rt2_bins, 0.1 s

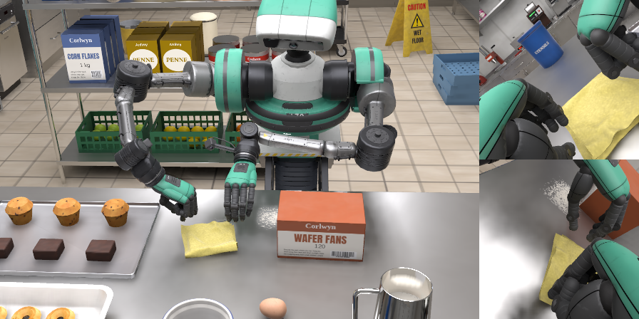R 504 -289 39, 0 -1 -100, -9 100 -1, 0, tips 21 44 80, 17 47 124, 6 44 74, -10 40 66, -23 38 60. L 498 -161 46, 40 -5 -92, -91 9 -40, 21, tips 15 -29 125, 21 -64 126, 4 -65 126, -13 -64 122, -27 -67 109. Camera 1702 -12 872, -87 -9 -48, -8 100 -4

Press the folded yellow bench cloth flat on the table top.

0 128 128 129 128 128 128 254 128 128 128 129 127 128 128 128 128 128 128 128 128 128 128 128 128 128 128 128 128 200 128 128 128 128 128 128 128 128 128 128 128 128 128 128 128
